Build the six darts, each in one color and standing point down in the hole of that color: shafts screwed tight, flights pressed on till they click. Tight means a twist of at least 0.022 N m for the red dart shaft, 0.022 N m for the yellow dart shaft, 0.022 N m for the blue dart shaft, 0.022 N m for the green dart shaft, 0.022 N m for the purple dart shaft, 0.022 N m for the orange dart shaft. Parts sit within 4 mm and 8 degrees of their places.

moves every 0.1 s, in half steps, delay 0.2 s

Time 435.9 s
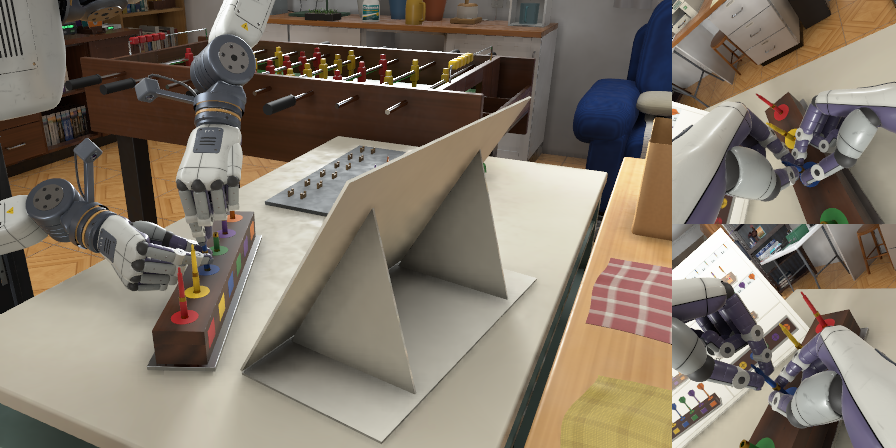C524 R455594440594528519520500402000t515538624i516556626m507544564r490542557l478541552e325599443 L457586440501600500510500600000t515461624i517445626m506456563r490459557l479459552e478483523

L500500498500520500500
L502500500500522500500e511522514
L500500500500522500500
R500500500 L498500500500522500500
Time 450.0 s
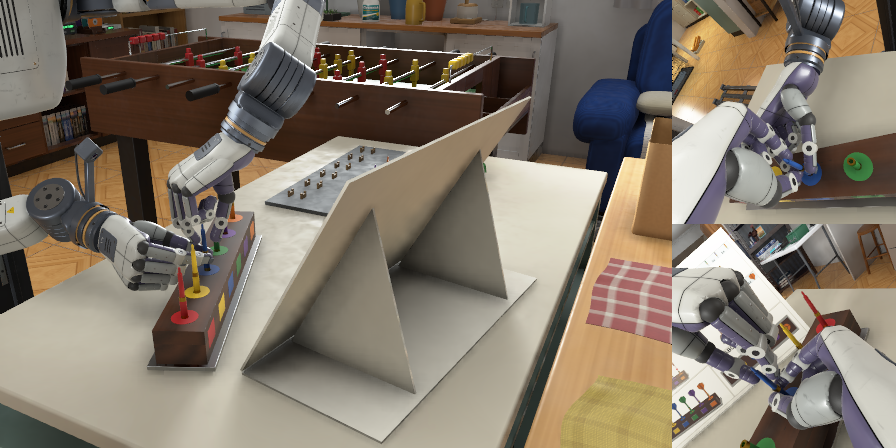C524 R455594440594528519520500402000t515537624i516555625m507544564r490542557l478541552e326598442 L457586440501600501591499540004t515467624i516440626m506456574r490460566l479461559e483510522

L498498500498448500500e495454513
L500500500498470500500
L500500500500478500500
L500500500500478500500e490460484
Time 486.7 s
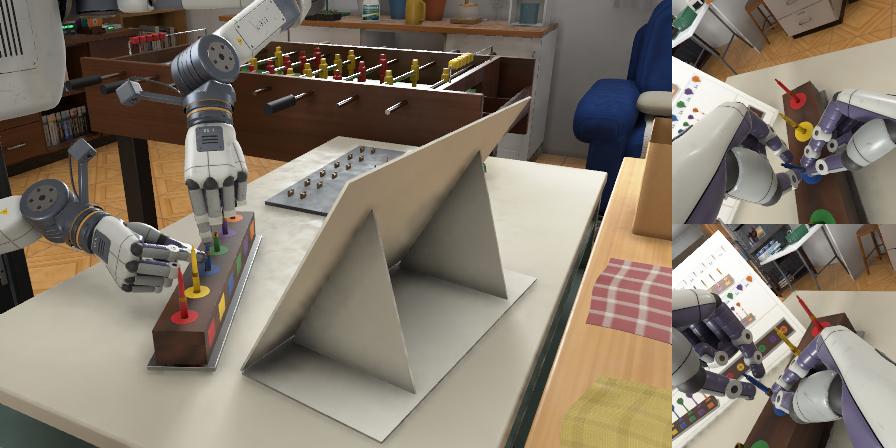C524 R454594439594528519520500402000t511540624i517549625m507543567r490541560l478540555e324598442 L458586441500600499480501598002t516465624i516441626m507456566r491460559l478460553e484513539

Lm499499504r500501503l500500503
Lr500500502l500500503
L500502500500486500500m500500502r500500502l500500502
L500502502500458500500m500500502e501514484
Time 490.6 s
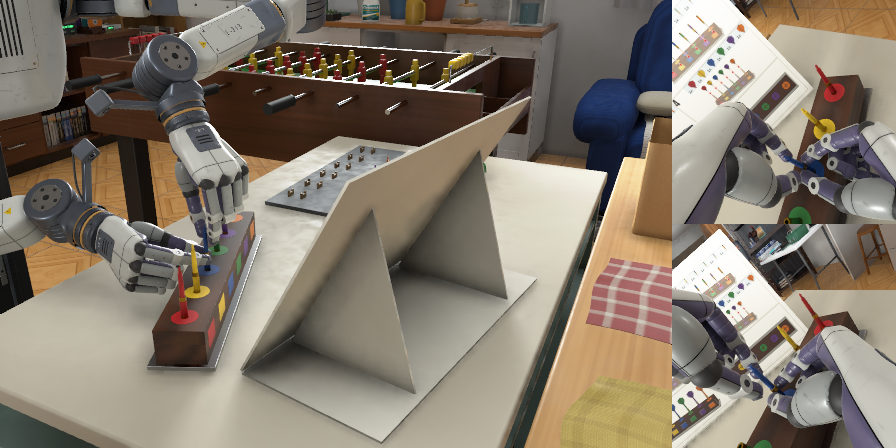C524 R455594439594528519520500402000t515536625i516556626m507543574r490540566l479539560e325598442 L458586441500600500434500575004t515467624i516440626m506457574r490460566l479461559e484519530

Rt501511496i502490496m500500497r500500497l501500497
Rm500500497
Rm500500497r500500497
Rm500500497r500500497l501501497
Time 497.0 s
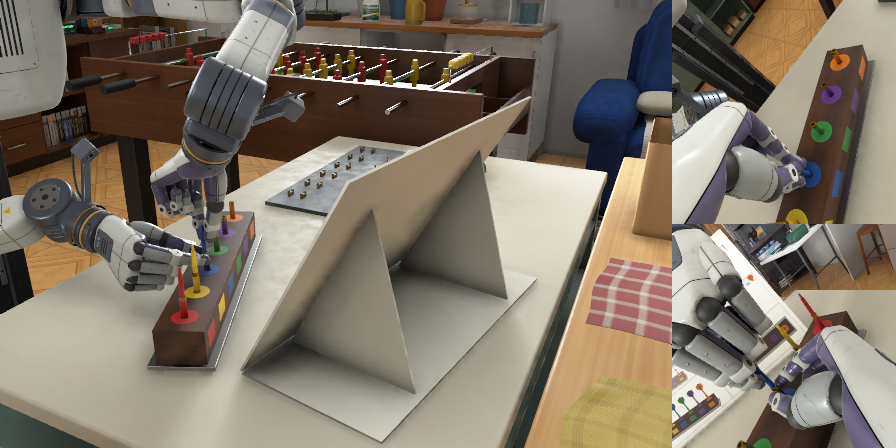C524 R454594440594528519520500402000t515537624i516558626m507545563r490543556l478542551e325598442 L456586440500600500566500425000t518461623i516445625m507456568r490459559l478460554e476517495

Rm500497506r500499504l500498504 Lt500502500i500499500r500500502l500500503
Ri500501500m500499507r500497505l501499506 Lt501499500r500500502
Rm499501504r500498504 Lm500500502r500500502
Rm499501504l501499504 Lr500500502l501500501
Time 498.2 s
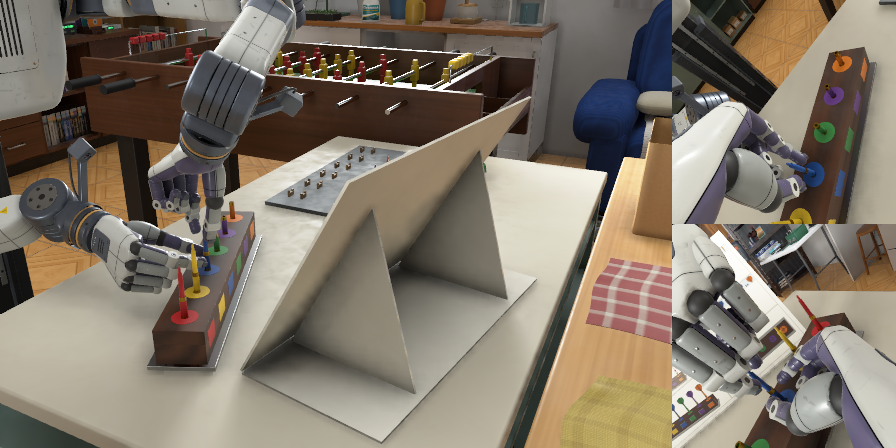C524 R453594439594528519520500402008t515531624i515563626m506544574r490540566l479539560e323598442 L456583440500600500566500425010t515471624i515435625m507457574r490459566l479461559e476516495

R489498498 L500486500e500488498
Le500492500
R500500500
hold
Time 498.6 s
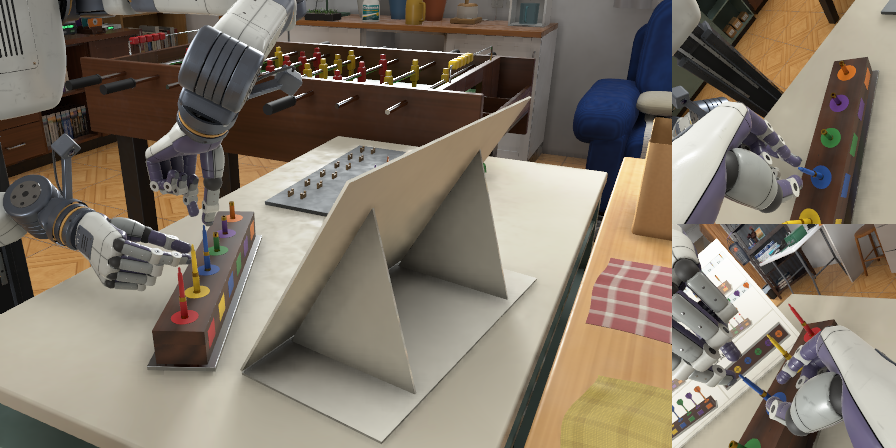C524 R449592438594528519520500402008t515531624i515563626m506544574r490540566l479539560e319598441 L456578440500600500566500425010t515471624i515435625m507457574r490459566l479461559e476513496

hold
R501494504e504506499 L503502505500498500500
R500488512e507506503 L506502511500492500500
R502484528e510504516 L513504524500484500500
R505482544e511500532 L519506535500476500500
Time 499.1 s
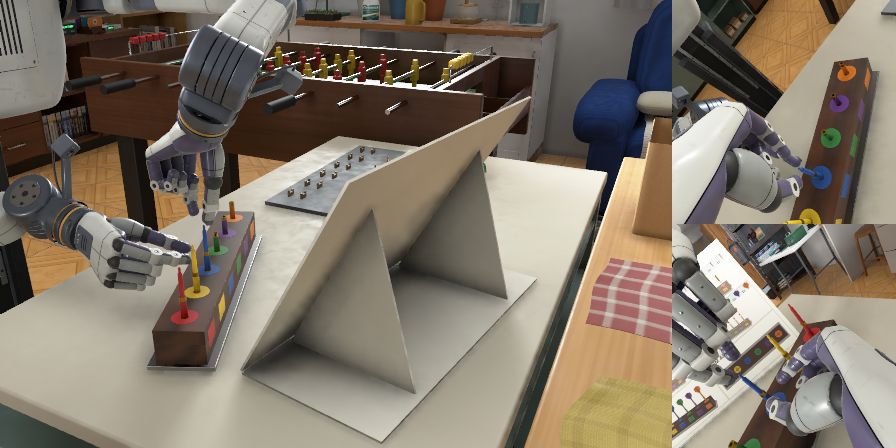C524 R448592438594528519520500402008t515531624i515563626m506544574r490540566l479539560e319598441 L456578440500600500566500425010t515471624i515435625m507457574r490459566l479461559e476513496

R505492554500502500500e510500541 L526510548500470500500
R505506556 L532510555500466500500
R503516546 L535512558500462500500e521498583
R502518530 L535512560500462500500e517498584
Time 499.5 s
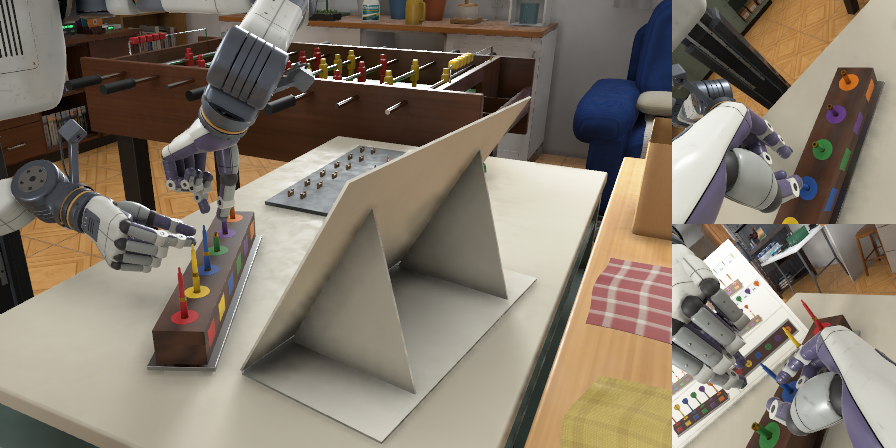C524 R449589446594528518519500402008t515531624i515563626m506544574r490540566l479539560e321598447 L460579447500600500577500436010t515471624i515435625m507457574r490459566l479461559e480513505

R501514514 L533512559500462500500e514500585
L532512557500462500500e508504586
L535510558500462500500e504502587
L535512558500462500500e499506584
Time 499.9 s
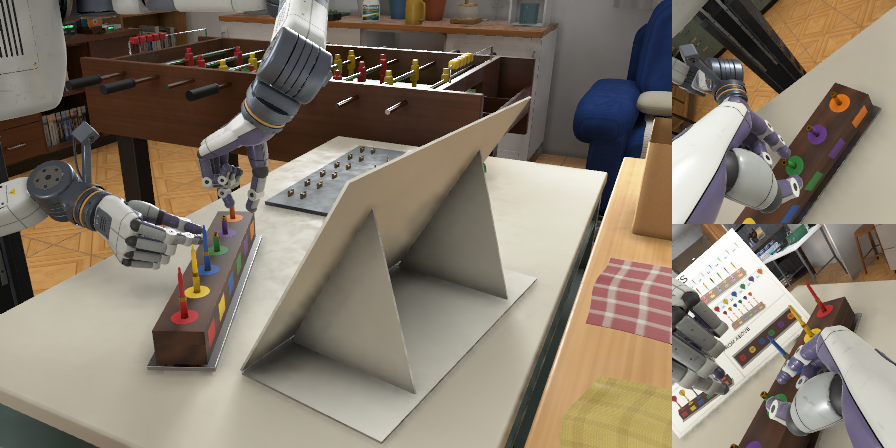C524 R450592453594528518519500402008t515531624i515563626m506544574r490540566l479539560e321598452 L467581459500600500591500459010t515471624i515435625m507457574r490459566l479461559e484513522

L533512559500460500500e496504580
L533512559500462500500e492502579
L533510559500462500500e488500580
L535512558500462500500e485504575
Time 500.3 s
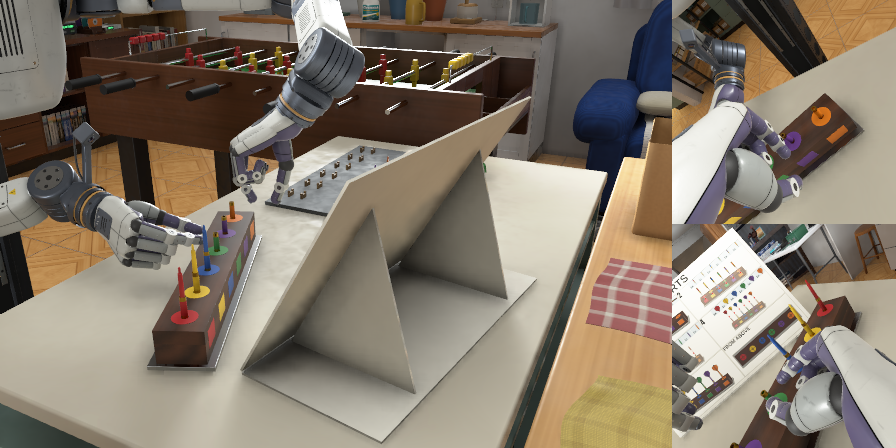C524 R450592453594528518519500402008t515531624i515563626m506544574r490540566l479539560e321598452 L474584471501600500599499486010t515471624i515435625m507457574r490459566l479461559e484514540

L535512558498462500500e481504575
L533512559498462500500e480504570
L533512559500462500500e477502566
L533512559500460500500
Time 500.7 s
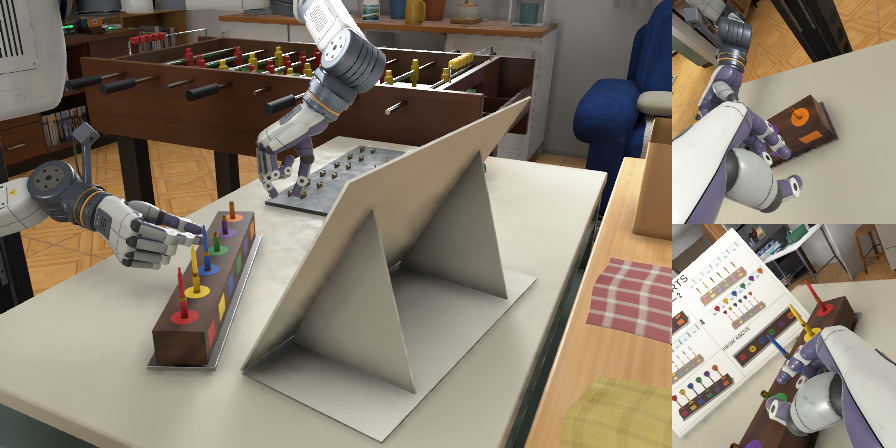C524 R450592453594528518519500402008t515531624i515563626m506544574r490540566l479539560e321598452 L481586483500600499599500514010t515471624i515435625m507457574r490459566l479461559e480515555

L533510559500462500500
L533512559500462500500
L535512558500462500500
L535512558500462500500
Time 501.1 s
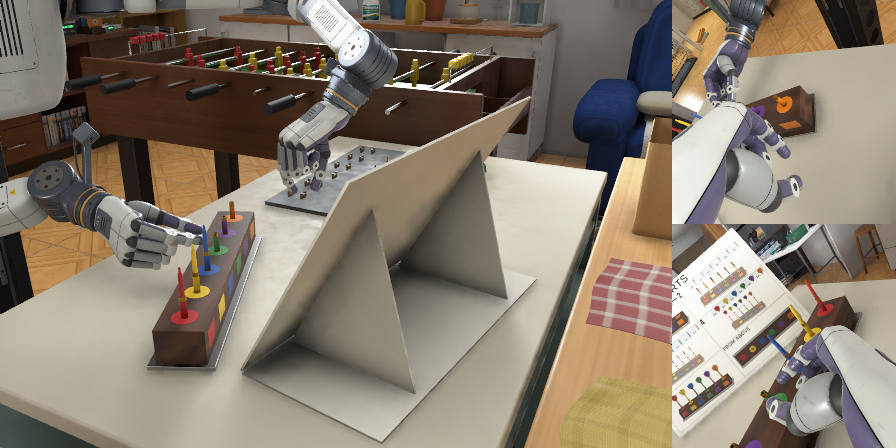C524 R450592453594528518519500402008t515531624i515563626m506544574r490540566l479539560e321598451 L487589495500600499591500541010t515471624i515435625m507457574r490459566l479461559e475516569

L535512558500462500500
L533512559500462500500
L533512559500462500500
L533510559500462500500
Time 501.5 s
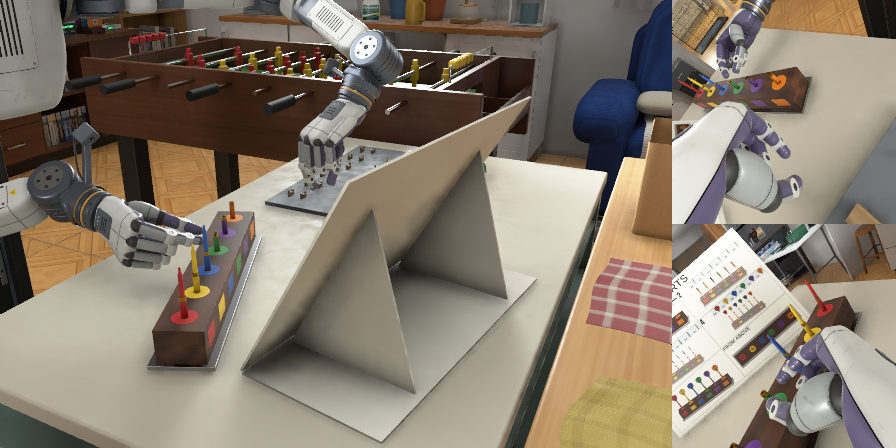C524 R450592453594528518519500402008t515531624i515563626m506544574r490540566l479539560e321598451 L495591507500600499577500564010t515471624i515435625m507457574r490459566l479461559e469516580

L532510555500464500500
L528510547500468500500
L519508535500476500500
L513506524500484500500
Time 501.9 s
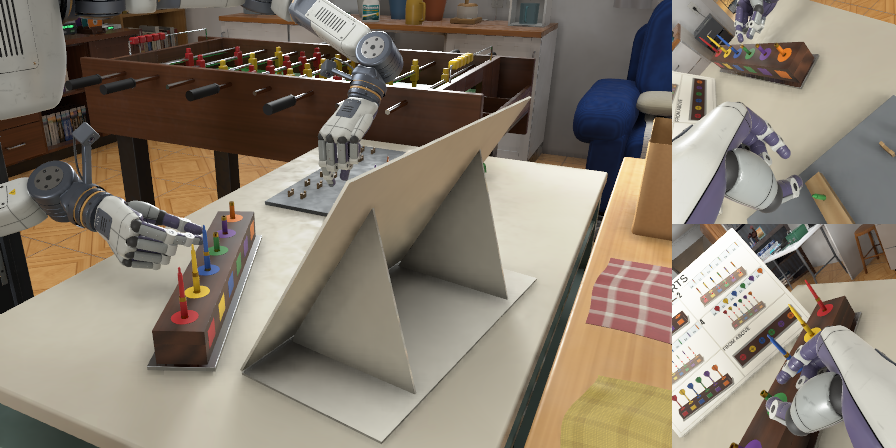C524 R450592453594528518519500402008t515531624i515563626m506544574r490540566l479539560e321598452 L501593519500600499557501582010t515471624i515435625m507457574r490459566l479461559e462516588

L507502513502492500500
hold
hold
L502506500
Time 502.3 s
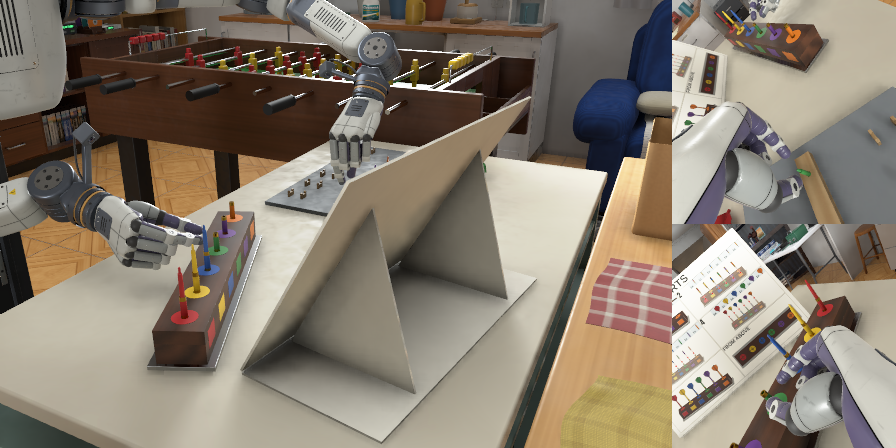C524 R450592453594528518519500402008t515531624i515563626m506544574r490540566l479539560e321598452 L504595525500600500546500589010t515471624i515435625m507457574r490459566l479461559e460516591

L502514500
L500524500
L498530500
L500528500
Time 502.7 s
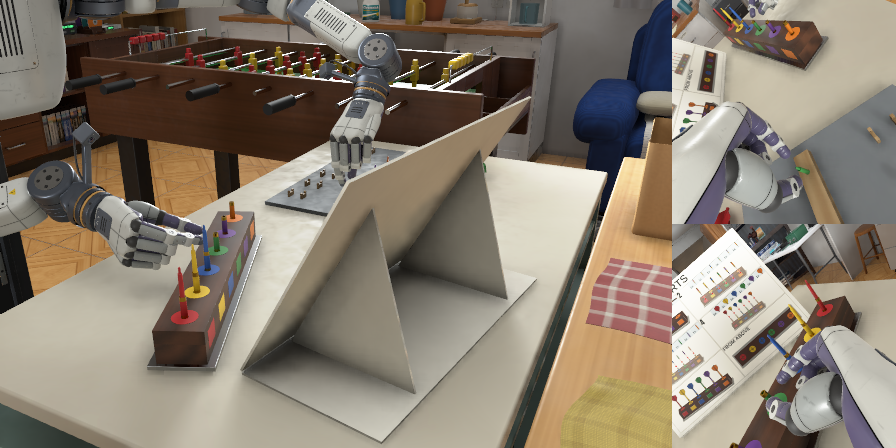C524 R450592453594528518519500402008t515531624i515563626m506544574r490540566l479539560e321598452 L505596525500600500545500589010t515471624i515435625m507457574r490459566l479461559e460516590

L500522500
L500514500
L500508500
hold
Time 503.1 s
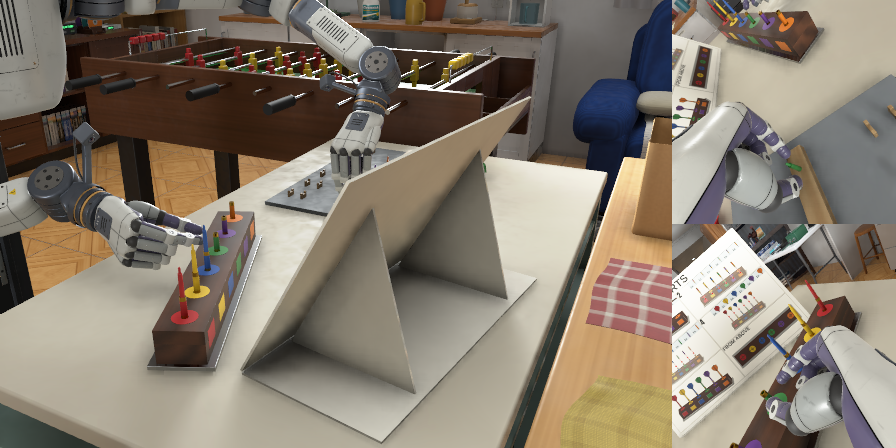C524 R450592453594528518519500402008t515531624i515563626m506544574r490540566l479539560e321598452 L504601525500600500546500589010t515471624i515435625m507457574r490459566l479461559e462517589

hold
hold
Lt500496500i500505500
hold
Lt500496500i500505500
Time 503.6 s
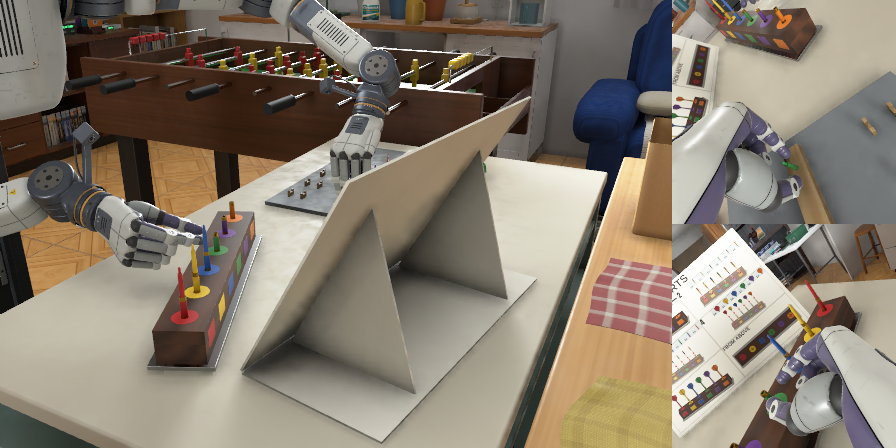C524 R450592453594528518519500402008t515531624i515563626m506544574r490540566l479539560e321598452 L504602525500600500546500589010t515471624i515435625m507457574r490459566l479461559e462517588

Lt500496500i501505500
Lt500496500i501505500
Lt500496500i501505500
Lt500496500i501505500
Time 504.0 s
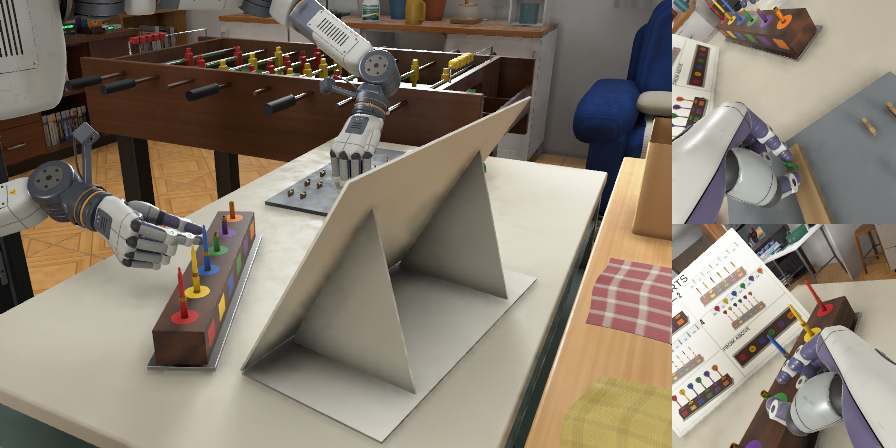C524 R450592453594528518519500402008t515531624i515563626m506544574r490540566l479539560e321598452 L504602525500600500546500589002t515466624i516441626m507457574r490459566l479461559e462517588

Lt500496500i501505500
Lt500499500i500501500
Lt500496499i500505498l500500499
Lt501493497i501508496m500500497r500500497l500500497
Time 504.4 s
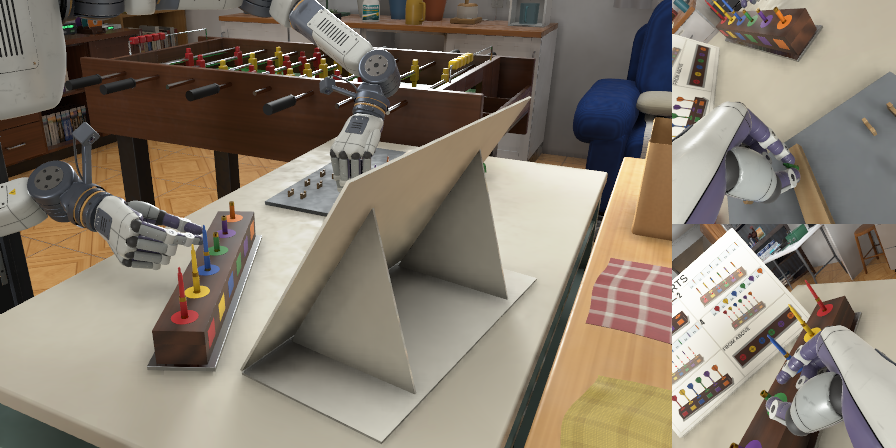C524 R450592453594528518519500402008t515531624i515563626m506544574r490540566l479539560e321598452 L504602525500600500546500589000t515463625i517445626m507457574r490459566l479461559e462517588

hold
L500498500t500492498i501508498m500500497r500500497
L500494500m500500497r500500497l501499498
L500486500i501508498m500500497l501499498
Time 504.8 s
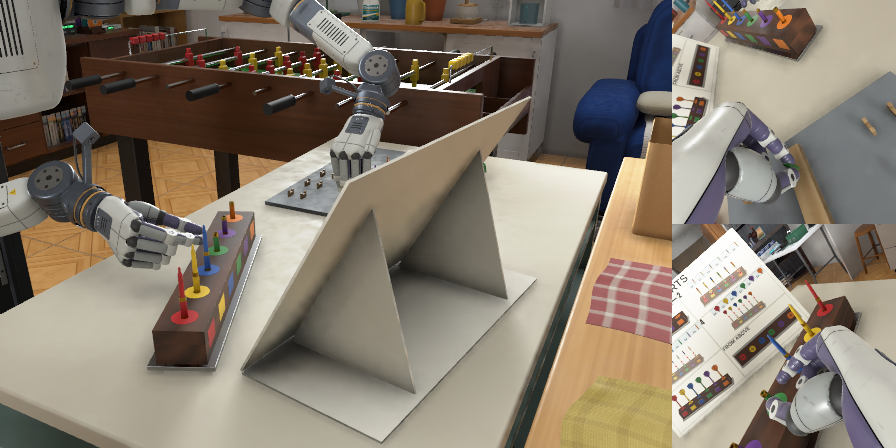C524 R450592453594528518519500402008t515531624i515563626m506544574r490540566l479539560e321598452 L504602525500600500546500589000t515462624i517446625m507457571r490460563l479461557e462517588

L500476500t501493498m500500497r500500497l500499498
L500470500
L500472500m500500497r500499497l500500498
L500480500
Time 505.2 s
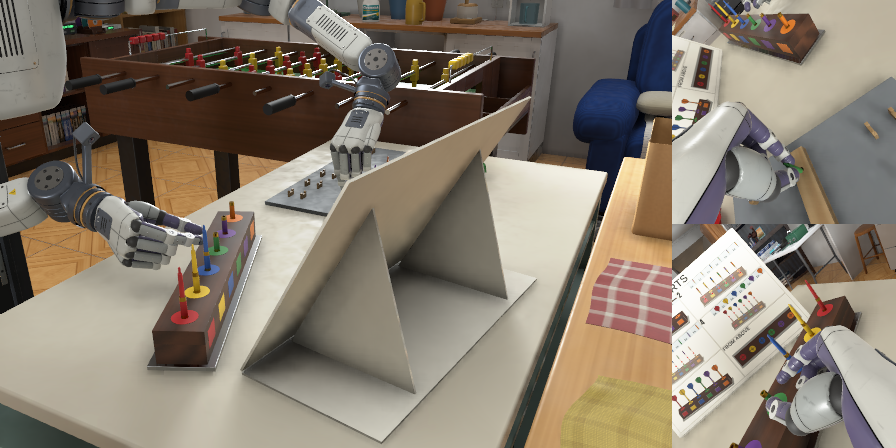C524 R450592453594528518519500402008t515531624i515563626m506544574r490540566l479539560e321598452 L505599525500600500546500589000t515462625i516446626m507456568r490460560l479460555e461517589

L500490500
Lm500499499r500499499l500499499
hold
hold
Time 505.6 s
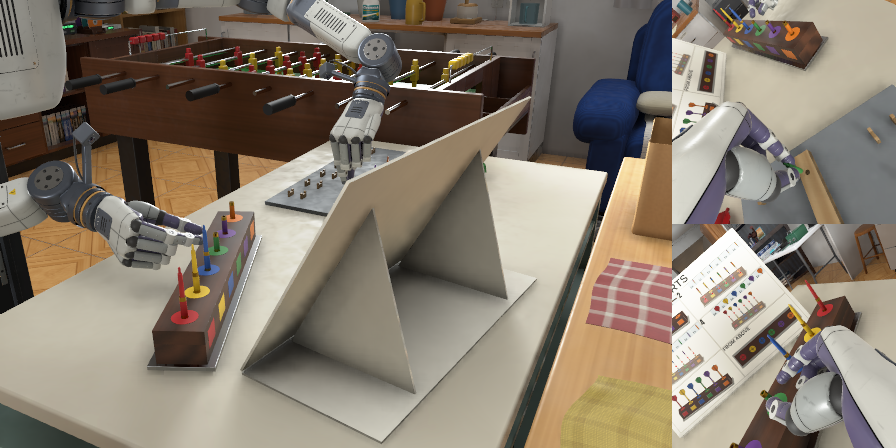C524 R450592453594528518519500402008t515531624i515563626m506544574r490540566l479539560e321598452 L504595525500600500546500589000t515462625i516447626m507456565r490458558l478459552e460516590

L497500495500496500500
L491498488500490500500
L485496479500482500500
L480494472500474498500
L474494464500468498500
L471492459500464500500
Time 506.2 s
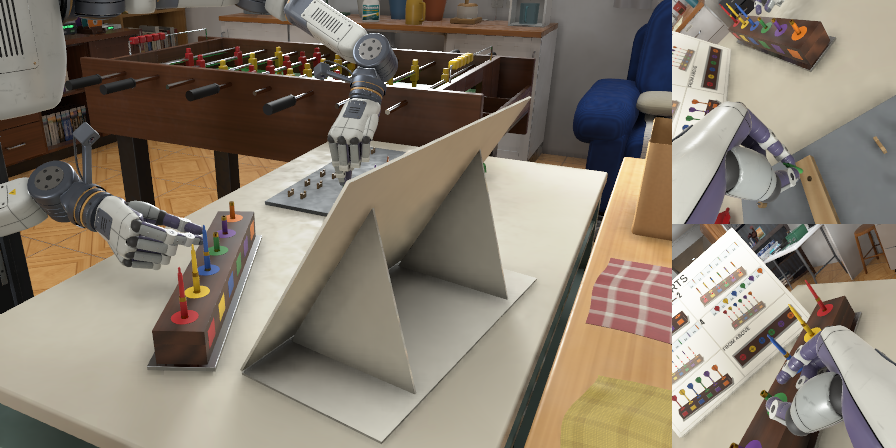C524 R450592453594528518519500402008t515531624i515563626m506544574r490540566l479539560e321598452 L503595523500600500541500591000t515462625i516447626m507455565r490458557l478459552e459516592

L470492455498462500500
L470492455498460500500
L468492455500460500500
L468492455500462500500
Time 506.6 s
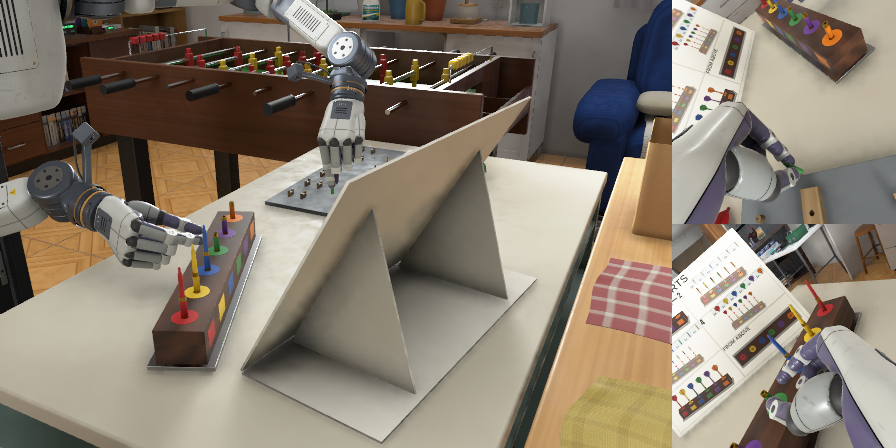C524 R450592453594528518519500402008t515531624i515563626m506544574r490540566l479539560e321598452 L498594516500600500519499598000t515462625i516447626m507455565r490458557l478459552e455515595

L468492455500462500500
L468492455498460500500
L468492454498460500500
L468492455500460500500
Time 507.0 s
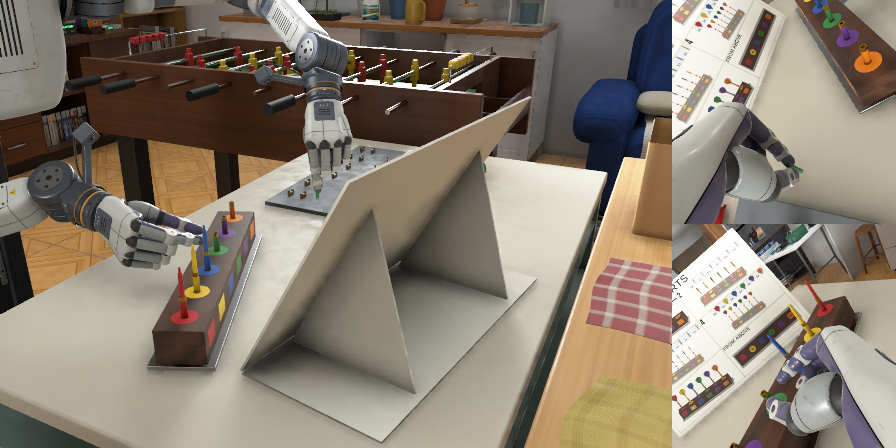C524 R450592453594528518519500402008t515531624i515563626m506544574r490540566l479539560e321598452 L491592506500600501488499599000t515462625i516447626m507455565r490458557l478459552e454515596

L470492455500460500500
L470492455500460500500
L470492453500460500500
Re500500502 L470492453500460500500t502492497e540502457
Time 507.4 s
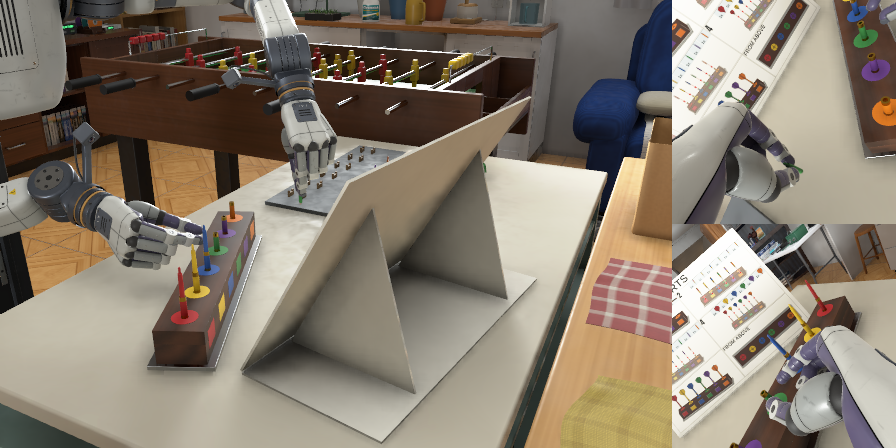C524 R450592453594528518519500402008t515531624i515563626m506544574r490540566l479539560e321598452 L485590496500600500461500592000t515462625i516447626m507455565r490458557l478459552e456515594

L472492455500460500500
L472490455500460498500
L468494455500460500500
L470492455500460500500
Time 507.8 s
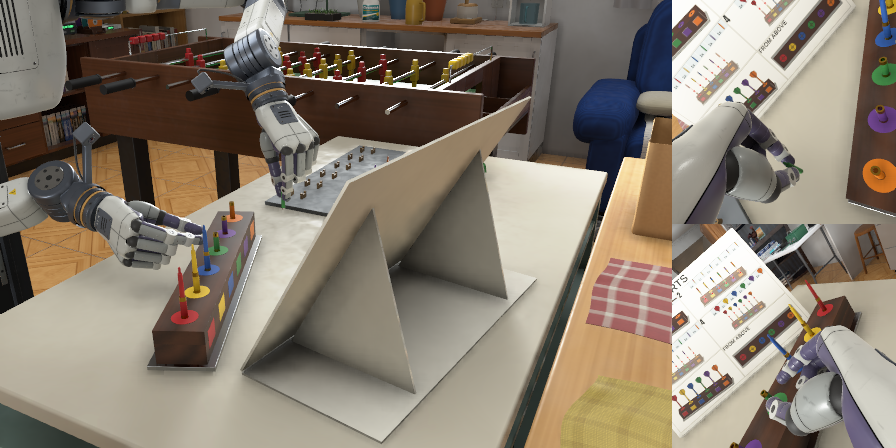C524 R450592453594528518519500402008t515531624i515563626m506544574r490540566l479539560e321598452 L479589487500600500437500578000t515462624i516446626m507455565r490458557l478459552e464516586

L470490453500460500500
L470492455500460500500
L470492455500462500500
L468494455500462500500e535514391
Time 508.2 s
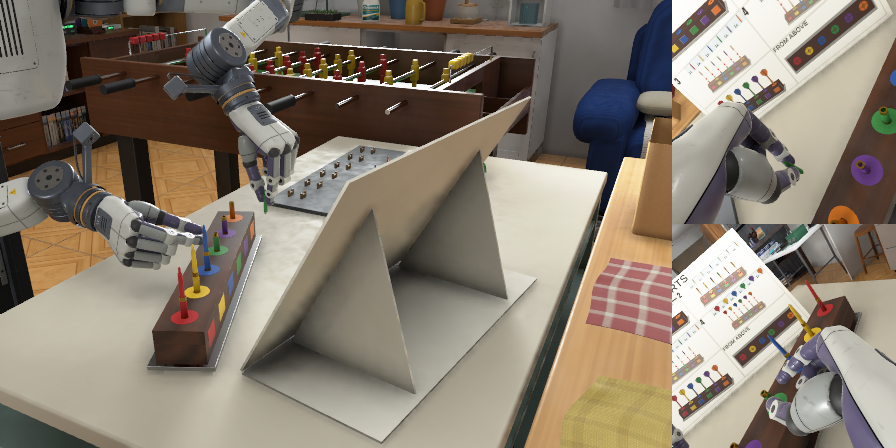C524 R450592453594528518519500402008t515531624i515563626m506544574r490540566l479539560e321598452 L472587477500600500418500557000t515462624i516446626m507455565r490458557l478459552e474519570

L468492455500462500500e528512388
L470492455500460500500e519514386
L470494455500460500500
L468494455500462500500
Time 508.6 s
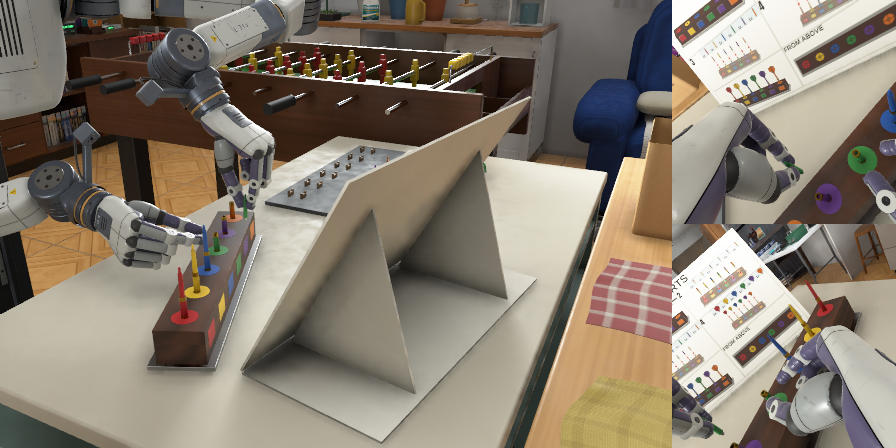C524 R450592453594528518519500402008t515531624i515563626m506544574r490540566l479539560e321598452 L467586469500600499407501536000t515462624i516446626m507455565r490458557l478459552e482522549

L471492459502466500500e500506402
L477494466502472502500e497488417
L485494475500480500500e496480440
L489496484500486500500e496488460
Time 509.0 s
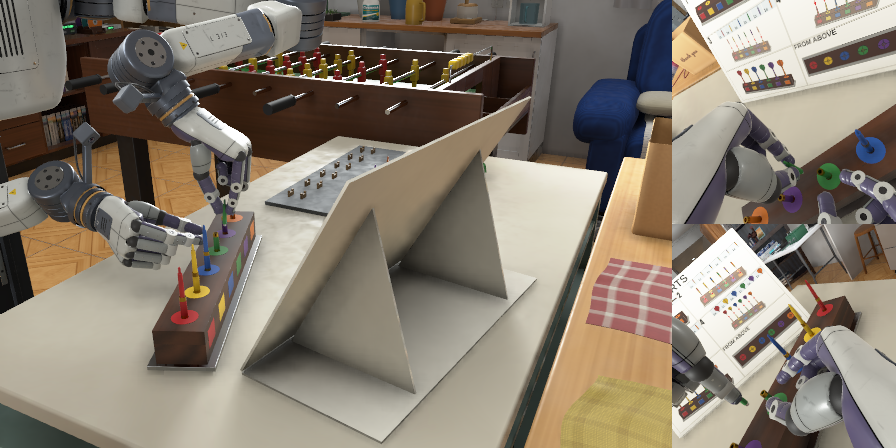C524 R450592453594528518519500402008t515531624i515563626m506544574r490540566l479539560e321598452 L460584459501600499400501506000t515462624i516446626m507455565r490458557l478459552e483526527

Le498490480
hold
hold
hold
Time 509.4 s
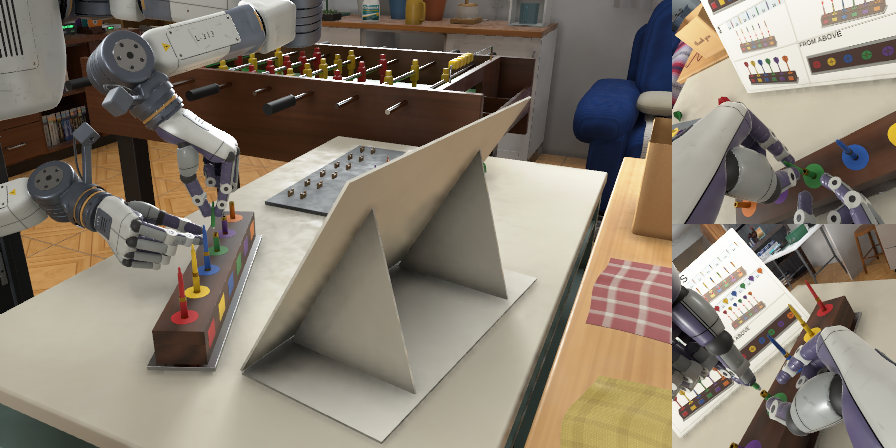C524 R450592453594528518519500402008t515531624i515563626m506544574r490540566l479539560e321598452 L457583455501600500400501495000t515462624i516446626m507455565r490458557l478459552e482523518

R504502501i500499500 L500502500
R509502502 L502504500500500498500e502490498
R515504503 L502508502e501482494
R519506502 L502508502e498482490
